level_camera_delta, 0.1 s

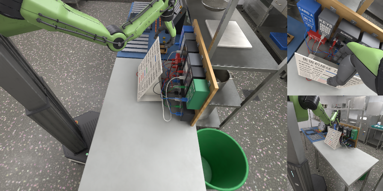R 112 467 754, -46 88 15, 87 47 -11, 59, tips 15 10 124, 21 84 125, 4 84 125, -12 84 121. Base. Camera 1628, 2 79 61, 100 -2 0

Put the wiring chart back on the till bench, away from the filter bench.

R476494514511521496501t500500500i500501500r500501500 B500500500
